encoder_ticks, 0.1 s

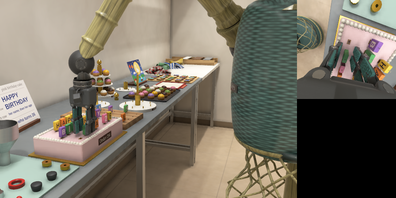R joints 139 -14 8 106 10 -31 120, 713 -55 97, 1 -1 -100, 92 -40 1, 34. Torso joints 654. Base. Camera 542 973 447, -5 -97 -23, -100 6 0
3628,1887,2134,3252,2158,1694,3418,34,654,0,0,2048

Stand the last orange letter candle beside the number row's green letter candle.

3635,1893,2140,3254,2145,1689,3429,34,654,0,0,2048
